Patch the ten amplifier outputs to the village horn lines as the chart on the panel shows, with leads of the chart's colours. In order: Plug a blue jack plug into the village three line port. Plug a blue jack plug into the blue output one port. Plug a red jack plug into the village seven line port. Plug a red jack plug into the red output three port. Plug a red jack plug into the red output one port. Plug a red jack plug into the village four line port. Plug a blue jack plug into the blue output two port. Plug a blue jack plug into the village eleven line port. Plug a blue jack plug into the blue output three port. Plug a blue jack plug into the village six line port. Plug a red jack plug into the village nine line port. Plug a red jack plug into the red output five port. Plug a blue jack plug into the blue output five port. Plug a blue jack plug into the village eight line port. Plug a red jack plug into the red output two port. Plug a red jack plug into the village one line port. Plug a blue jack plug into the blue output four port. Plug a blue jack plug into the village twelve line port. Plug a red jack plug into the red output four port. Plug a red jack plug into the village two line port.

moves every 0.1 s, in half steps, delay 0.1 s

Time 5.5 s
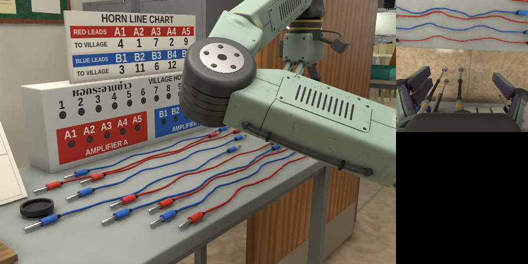C515 R553538449500600500562500578120e506517383

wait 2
R502502499500498498500
R507504498499496496500
R511504497499492494500
R517506496498490491500
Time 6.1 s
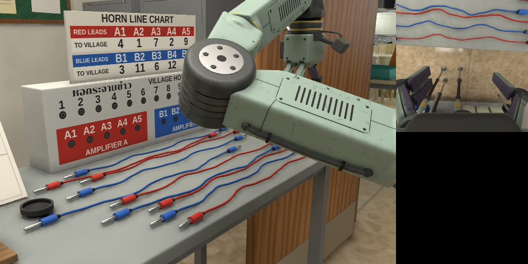C515 R554539449502600500561499579120e506518383

R522508495499486487500e498500489
R526510494498482483500e497500485
R531510491496478483500e497500485
R537510490493476478500e496504485
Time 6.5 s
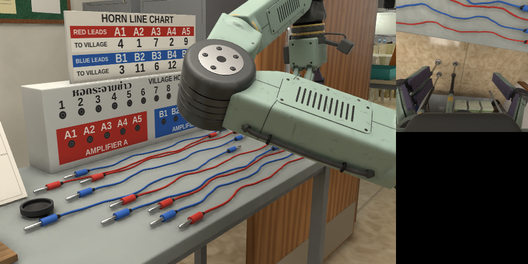C515 R559541448511599499551495586120e505518381

R542510488492472475500e496506483
R545506486490468473500e495508480
R549504485487464470500e495508478
R555500485483460467500e494508476
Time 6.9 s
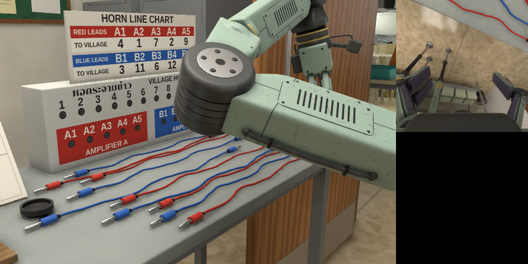C515 R568542445528596497531494595120e505519378

R558496483478456464500e494508472
R561490484474452461500
R561484486469450459500
R561476488463446458500
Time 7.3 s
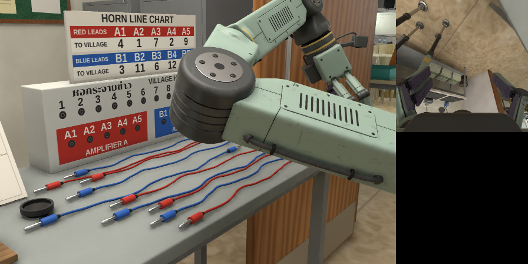C515 R578542443549587496503503600120e504520372

R560468490456444454500
R557462493450442453500
R554454499444440449500
R546448505438442448500
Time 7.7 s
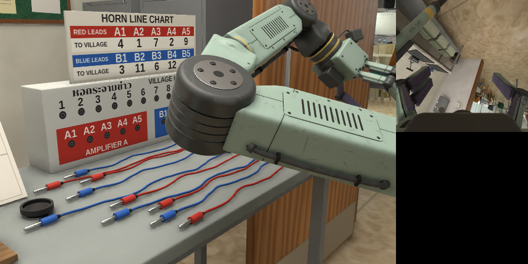C515 R591536441575566498470537588120e503522366

R538440511429440444500
R526438521425442443500
R514436528418442439500e501516455
R499438537413446434500e500522457
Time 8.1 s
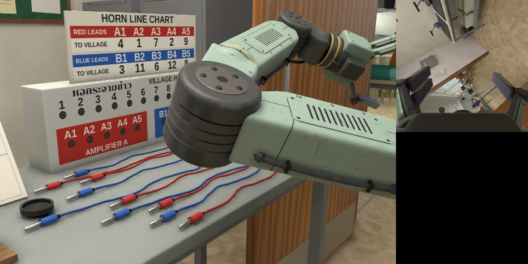C515 R599524443593536509464582544120e503523358

R485444544406448430500e501524455
R471450553402450427500e503518453
R459458552399456422500e505516452
R454464546400466418500e506518460
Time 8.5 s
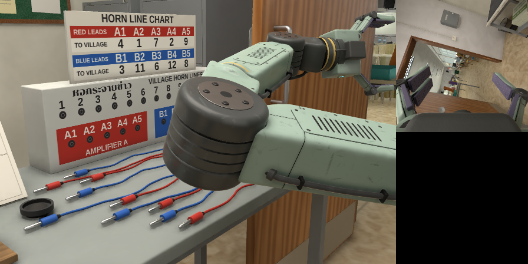C515 R596511453593500537514593466120e504526349

R459464535401480414500e504518468
R468460523404494411500e503516480
R469462517405504407500e502516484
R467466517404510403500e501518488
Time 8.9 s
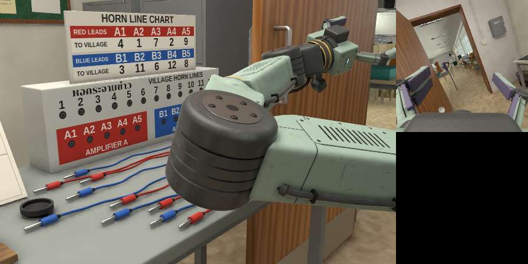C515 R588504459580479556559527424120e505528343

R467474517407514401500e502518492
R467484517409518400500e500520490
R464494520410520402500e499518485
R454502528412514405500e503512486
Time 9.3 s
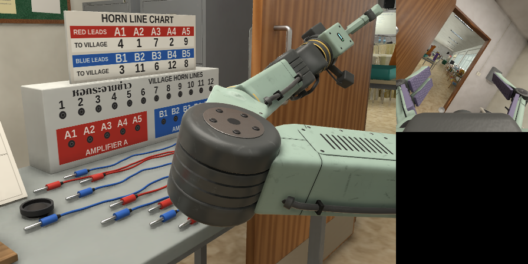C515 R581499463567467567537438431120e505531340

R436510542421492427500
R416518550436468466500
R408522541447456499500e519462465
R408526523452454511500e521464466
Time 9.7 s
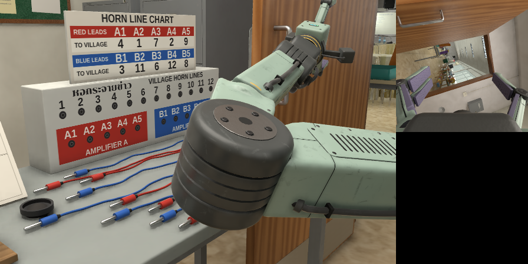C515 R567502471546481587507403475120e507529336

R415528504454458513500e522466468
R416526490454460512500e522464468
R428528476454466512500e525458473
R436532466457470516500e525460475
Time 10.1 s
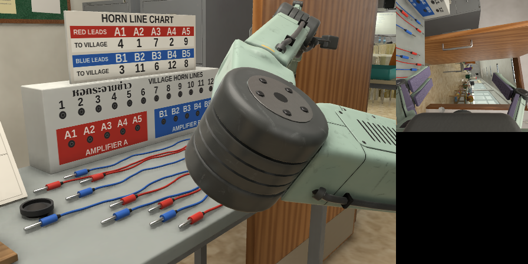C515 R552507472523511597515401507120e511522329

R435540462457474527500e521466482
R432542459458480539500e515472489
R429540452456486545500e514474493
R435536447456492545500e514472491
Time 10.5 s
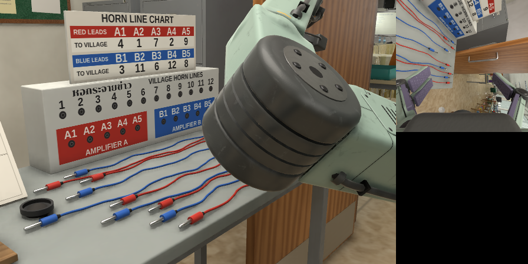C515 R537516463498545589530415543120e515516325

R440532442457494541500e514476495
R445526439458496537500e511478497
R451520437459498531500e511480498
R458518436458500529500e511478498
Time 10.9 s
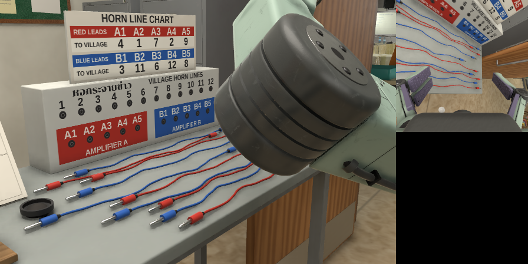C515 R525522451480566572547442566120e518512324

R464524438457502523500e508484502
R467528441459504517500e503490505
R473534442460506511500e499496506
R480534448464506506500e497498505
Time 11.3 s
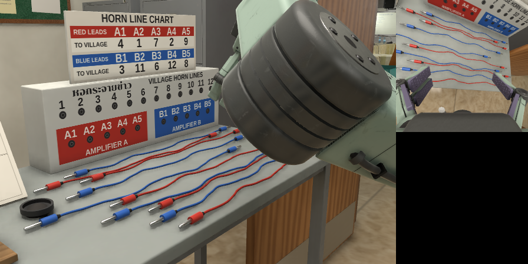C515 R518527438471580552555470578120e519510323

R483534453466508504500e496500507
R486530457468508503500e496502507
R489524460471506499500e496500507
R492520465476506498500e496500507
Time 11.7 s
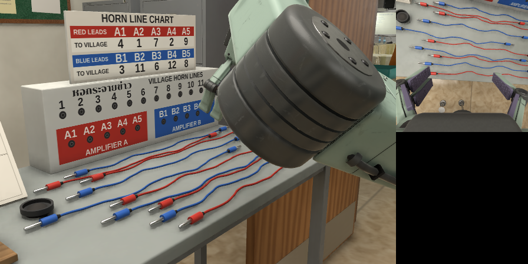C515 R515533428471590534559489580120e518511324

R494516472482506500500e497500505
R495512478485504501500e497502503
R497506485490502500500
R498504491
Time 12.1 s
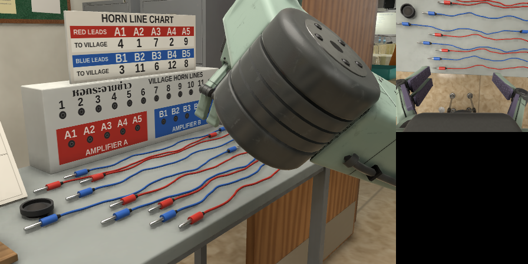C515 R513536422473593523562499578120e518511324

R499502498498500500500
hold
hold
hold
B501499500
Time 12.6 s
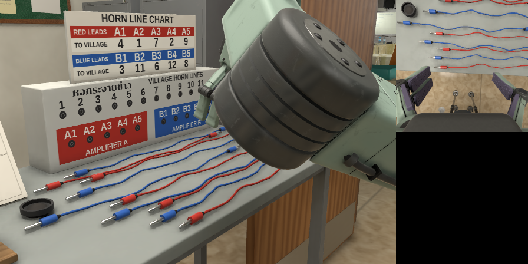C515 R513537422473594522562500578120e518511324

B506494499
B514486499
B522478498
B529471497
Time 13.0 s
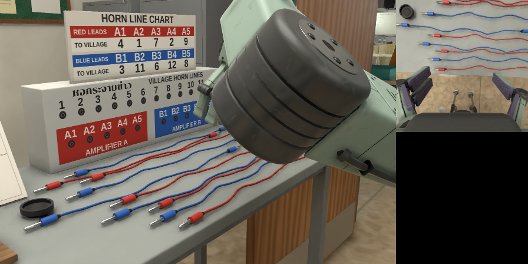C515 R513537426473594522562499578120e517511328

B535465496
B539462496
B541459496
B540459496
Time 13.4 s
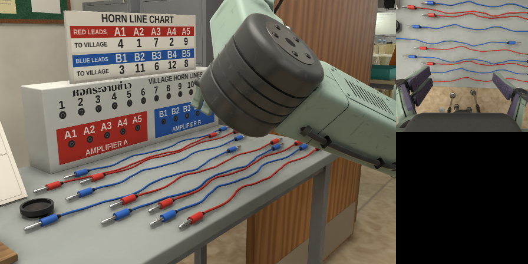C515 R512537449474594522563500577120e515511348

B539460496
B537463496
B533468496
B528472497
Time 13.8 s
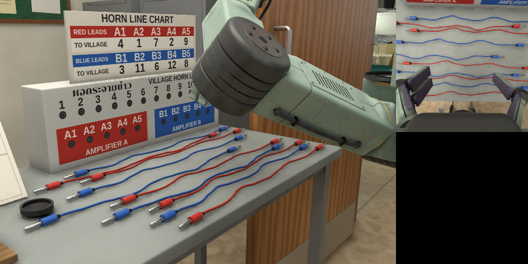C515 R511537472474594522564500577120e513511373

B521479498
B513487499
R501498496
hold
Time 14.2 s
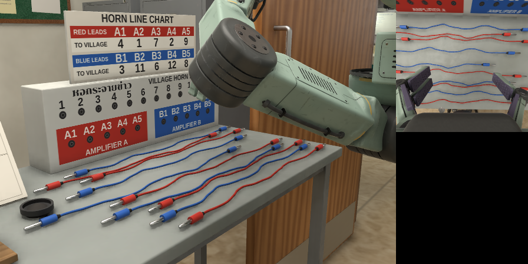C515 R510537484474594522564500576120e512511387

hold
hold
hold
hold
hold
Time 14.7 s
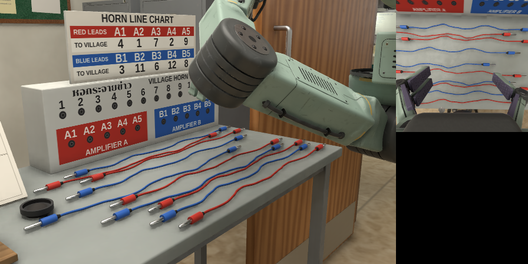C515 R510537484474594522564500576120e512511386

hold
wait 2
R484500496498492500460
R469502492499482498460
R451504490497472495460
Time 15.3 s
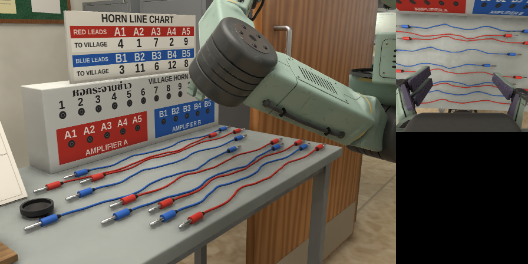C515 R508537483474594521562500579119e512511387

R439508487495464495460
R435510486495460495460
R435514486498460493460e505486505
R435516486498462493460
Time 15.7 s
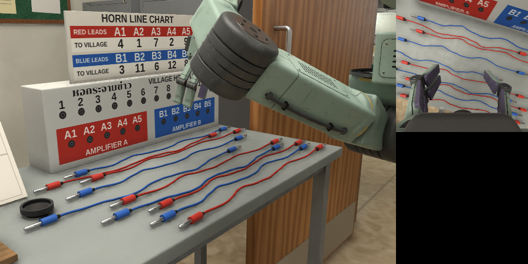C515 R498538481474596513543500590092e512509388

R433518486498460493460
R435520486499460494465
R435522486499462496500
R435524486499462496500
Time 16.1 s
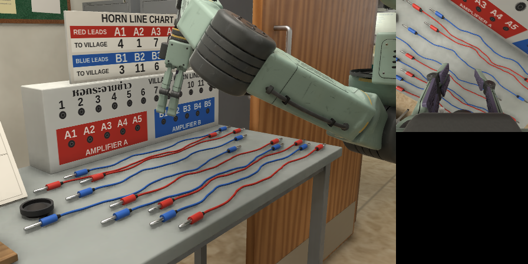C515 R484542478477597504516499599055e512508390

R435526486499462494500e492500515
R435528486499462494500
R435526486501462494500
R435528486501462494500
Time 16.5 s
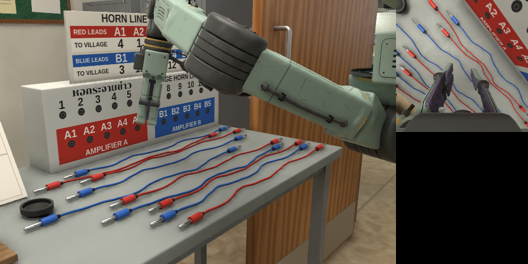C515 R469548475482598497486500599039e510508393

R435528486501462494500
R437528487501462494500
R435528486503460495500e486512523
R435530486503460495500e486514525
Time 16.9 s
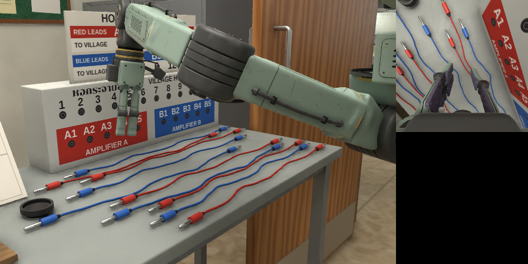C515 R456554472488599494459501591039e506512397

R435530488503462495500e485516529
R435530488505462495500
R439530489505464497500
R449532490505468497500
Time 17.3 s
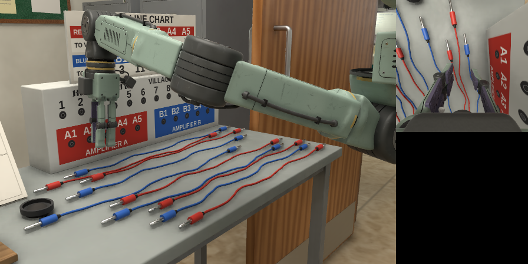C515 R444559469494600494438501578039e503515403

R461534493502476499500
R474530496502486500500
R488526499
R498514500500498500500
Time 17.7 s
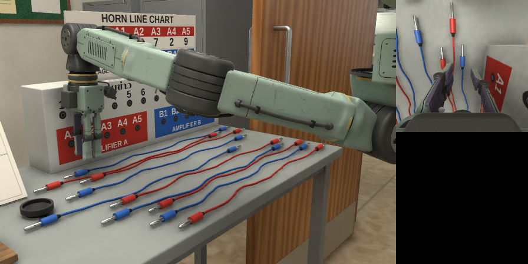C515 R436566468497600496425501566039e501520407

hold
hold
hold
R500516502501500502484
R499532504e500510492
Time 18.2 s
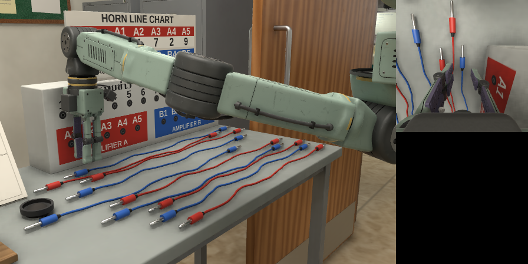C515 R435567468497600496424501565039e500521407

R499544504e497514495
R501540502
R502526500
hold
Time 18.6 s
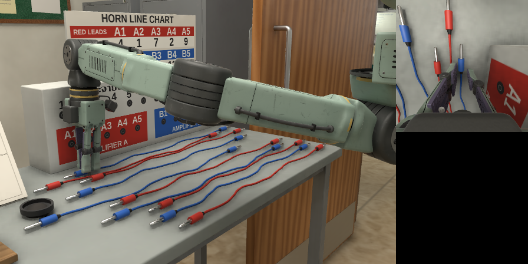C515 R435574468496600496424500565022e500524406

R500500500
R500500500500500500478
hold
hold
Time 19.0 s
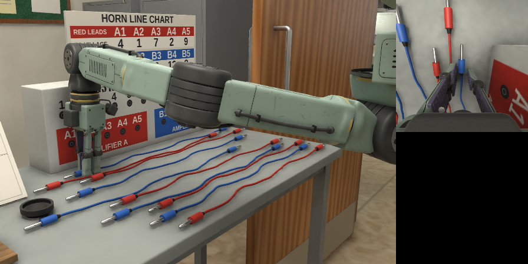C515 R435576468496600496424499565022e500524405

hold
hold
hold
hold
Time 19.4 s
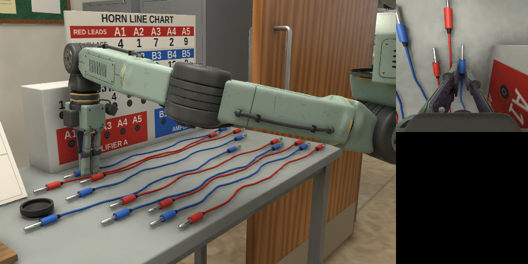C515 R435576468496600496424500565013e500524405

hold
hold
hold
R505476503500502500500
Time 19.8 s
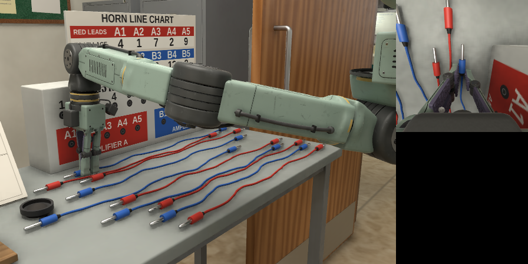C515 R435576468496600496424500565012e500524405

R513450505500506500500
R524434502500520500500
R532438495500532500500
R532446495500538500500e515470479
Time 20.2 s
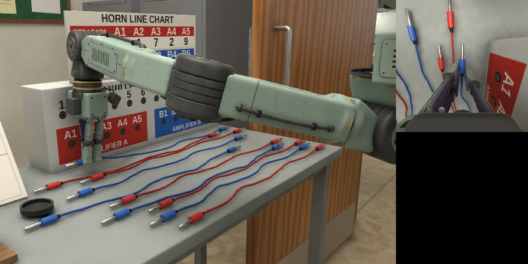C515 R437570469496600496426499568012e501521405

R532450497500540500500e512472484
R529456501498542500500e508480492
R524462504498540500500e508484494
R521464505500542498500e504486499
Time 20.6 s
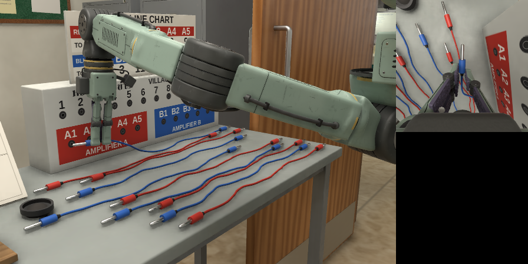C515 R444557468494600498451499587012e504516401

R517468508500540498500
R516470510500540500500
R516472512500540500500
R513472513500542500500
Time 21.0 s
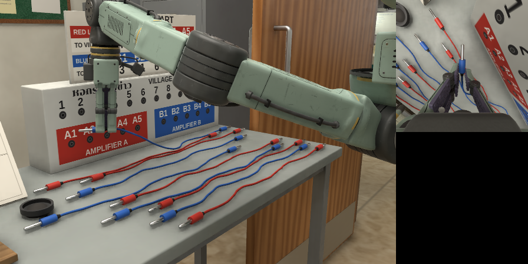C515 R448551470494600499478499597012e505514401

R511474515500542500500
R511478515500540500500e502490509
R511478515500538500500
R511480515500538500500
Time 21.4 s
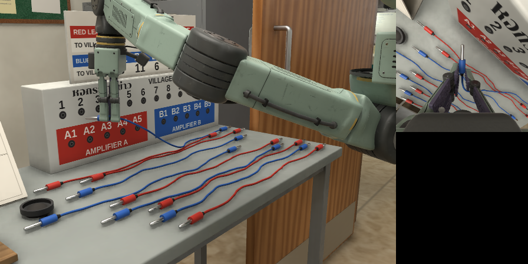C515 R451545473494600501508499600012e505512402

R508482516500540500500
R508484516500542500500
R508486518500542500500
R505490520500540500500e499494514
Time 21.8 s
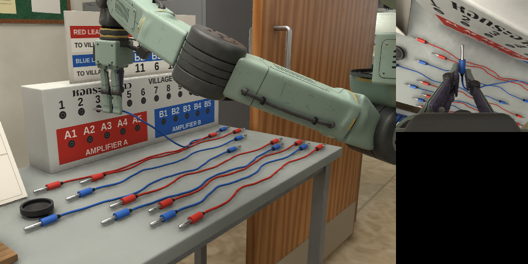C515 R453541476495600503535499594012e504512405

R503494521500538500500e499496514
R499504520500532502500
R493518519500524502500
R490524516500514500500
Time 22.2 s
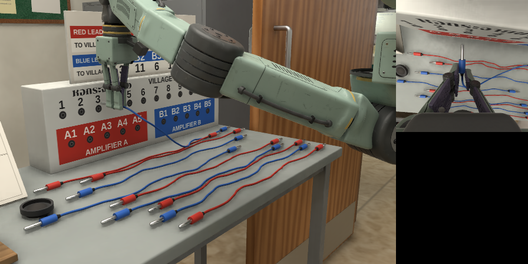C515 R453540480495600504559500581012e503512408

R491522512
R495514505502502500500
hold
hold
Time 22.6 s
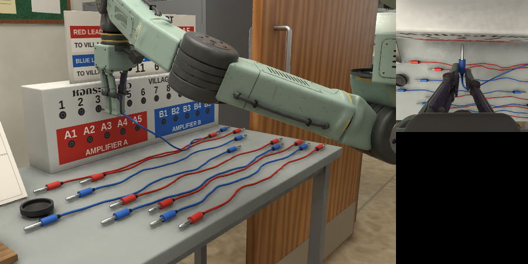C515 R452544483495600505564499577012e502515410

hold
R494498507496500499500
R487496513
R484498517500500502500
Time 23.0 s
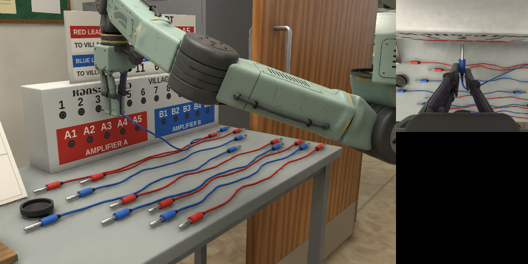C515 R451544483495600504564500577012e502515410

R482500516503500505500
R479500520506502508500
R476500523506502508500
R475500525
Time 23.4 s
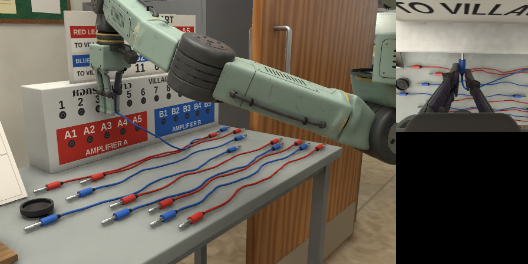C515 R448544486494600505564500576012e501515414

R475498525505500505500
R481500520
hold
hold
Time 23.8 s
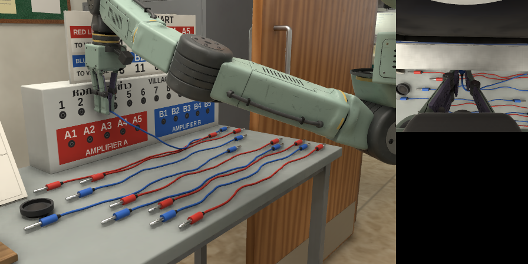C515 R444544489492600506564500577012e500515418

R497500505e502494490
R502500500503500503510
R504500501
hold
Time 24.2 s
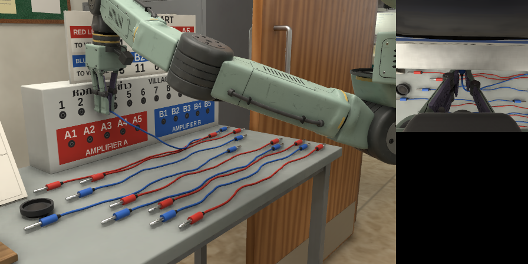C515 R444544489492599506564501577013e501515417

hold
R502496499
R514480493500502500500
R531462491500506500516
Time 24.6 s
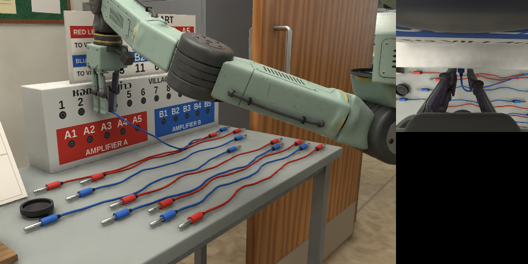C515 R445544489491599507564500577023e501515417

R560464506500518500500
R584478527500532500500e506488483
R594492543498538500500e503494497
R593496551499540498500e502494509
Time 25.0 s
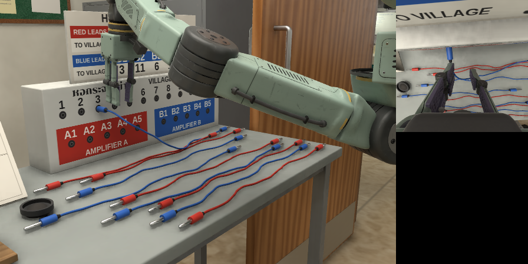C515 R456538490492599508573500568038e502512413

R587500558499540498500
R582500561499540498500
R577500564497540497500
R576498568497542497500e497498555
